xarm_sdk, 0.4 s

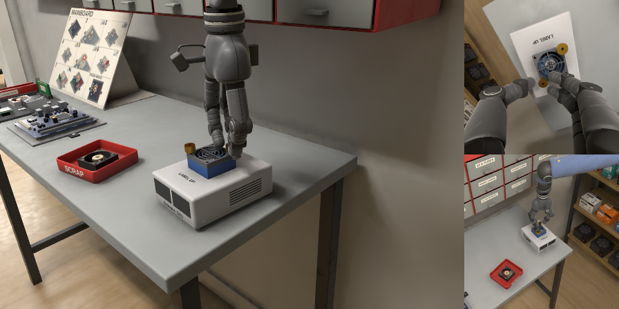R 653 -598 875, 0 0 -100, 77 64 1, 23, tips 0 -24 177, 15 22 178, -15 22 178. Base. Camera 96 -845 1140, 83 36 -43, 38 -92 -5
arm.set_servo_cartesian([653.0, -598.5, 875.1, 179.7, 0.0, 129.8])
arm.set_gripper_position(129)
arm.move_thumb(0.0, -23.6, 176.7)
arm.move_index(15.2, 22.0, 178.0)
arm.move_middle(-15.2, 22.0, 177.7)
base.move(0.0, 0.0, 0.0)

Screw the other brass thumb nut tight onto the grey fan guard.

arm.set_servo_cartesian([655.3, -599.5, 875.1, 180.0, 0.2, 175.5])
arm.set_gripper_position(130)
arm.move_thumb(0.0, -23.5, 176.6)
arm.move_index(15.2, 22.3, 178.1)
arm.move_middle(-15.2, 23.1, 178.4)
